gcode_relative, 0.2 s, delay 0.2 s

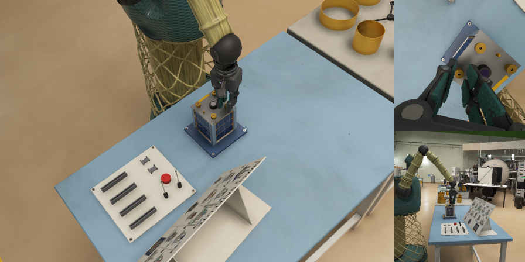R 648 -159 1056, 0 -1 -100, -86 -51 0, 21. Base. Camera 1339 -561 2056, -53 22 -82, 49 87 -8

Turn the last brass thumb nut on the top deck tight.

G91 G1 X0.0 Y0.0 Z0.6 A0.0 B0.0 C23.8 S21.1
